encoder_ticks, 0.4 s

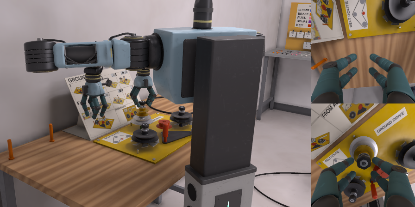R joints 81 8 -93 80 82 -84 168, 459 39 145, 0 1 -100, -9 -100 -1, 39, tips 18 -28 131, 19 28 131, -19 26 131, -19 -26 131. L joints 90 85 -103 133 -99 81 -108, 341 301 166, 0 0 -100, -92 -39 0, 28, tips 19 22 131, 19 -22 131, -19 -22 131, -19 21 131. Torso joints 778. Base. Camera -892 616 608, 86 -41 -30, -42 -91 2
2967,2135,989,2957,2980,1095,3962,39,18,-28,131,19,28,131,-19,26,131,-19,-26,131,3073,3016,878,3565,924,2967,817,28,19,22,131,19,-22,131,-19,-22,131,-19,21,131,778,0,0,2048

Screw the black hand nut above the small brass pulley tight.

2988,2164,968,2984,2999,1107,3445,39,18,-27,131,19,28,131,-19,27,131,-19,-26,131,3074,3016,878,3565,925,2968,817,28,19,22,131,19,-22,132,-19,-22,131,-19,22,131,778,0,0,2048
